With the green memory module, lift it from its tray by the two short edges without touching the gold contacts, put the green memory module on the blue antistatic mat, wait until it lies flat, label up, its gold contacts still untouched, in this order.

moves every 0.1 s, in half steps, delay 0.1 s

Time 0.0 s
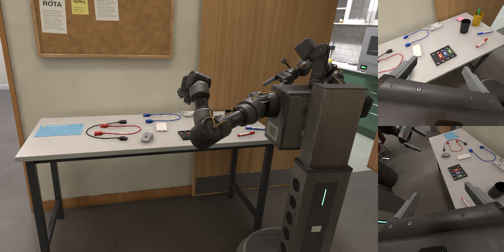C520 R610582632415552492489496599110e711564675 L507596600509554583591530471110e519598496

hold
B500500502
B500500507
B500500514
B500500522
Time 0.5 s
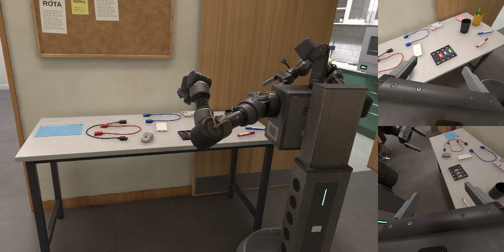C520 R609582631415552491488496599110e711564676 L507596598508554584591530472110e519598495

L500500497 B500500529
B500500535
B500500541
B500500548
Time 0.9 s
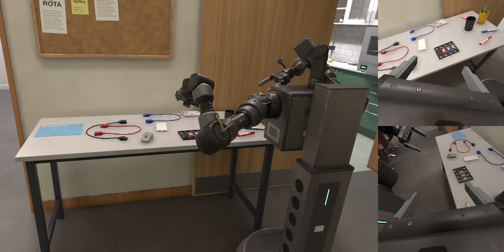C520 R602582628416552484479496598110e701564680 L504596585501554584593530480110e525598485

B500500554
R498500499 B500500560
L500500497 B500500565
B500500570
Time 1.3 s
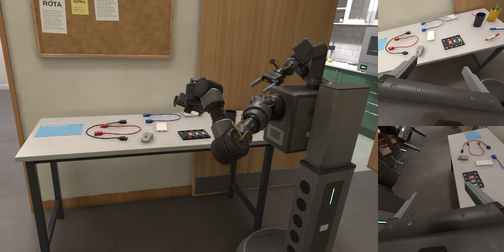C520 R592582619420552471464496593110e682564687 L501596562487554583595530495110e537598467

B500500575
B500500577
B500500581
B500500583
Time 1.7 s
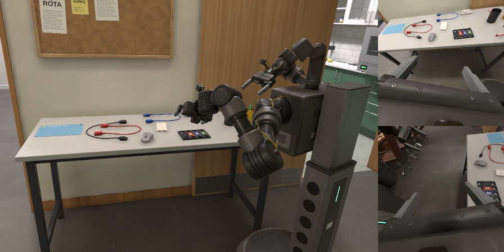C520 R580582605428552454444496583110e654564691 L504596529470554578594530516110e559598446

B500500587
B500500587
B500500588
B500500589
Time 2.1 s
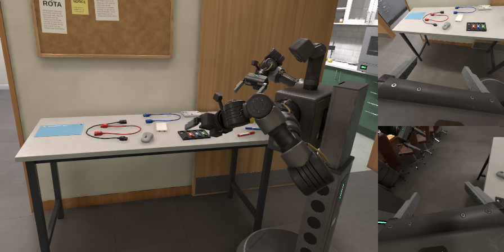C520 R570582587442552438425496567110e621564688 L515596495451554568587530539110e589598427

B500500589
B500500588
B500500586
B500500584
